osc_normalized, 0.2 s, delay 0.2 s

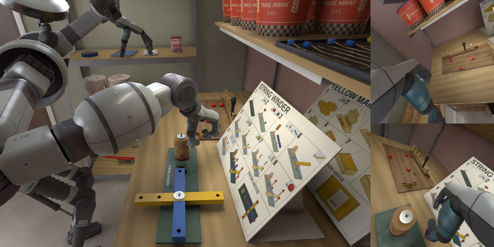R 580 -565 985, 0 0 -100, 97 23 0, 20, tips 24 30 133, 25 87 135, 9 54 93. L 508 15 1203, 0 0 -100, -100 0 0, 119, tips 21 14 152, 30 -130 154, 6 -130 154. Camera 270 -1134 1406, 35 81 -47, 91 -41 -2

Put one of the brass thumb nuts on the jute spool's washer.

[0.133, 0.230, -0.048, -0.011, -0.003, 0.222, 0.66, 0.000, 0.000, 0.000, 0.000, 0.000, 0.000, 0.000, 0.000, 0.000, 0.000, 0.000, 0.000, 0.000, 0.000, 0.000, -1.00, 0.000, 0.000, 0.000, 0.000, 0.000, 0.000, 0.000, 0.000, 0.000]
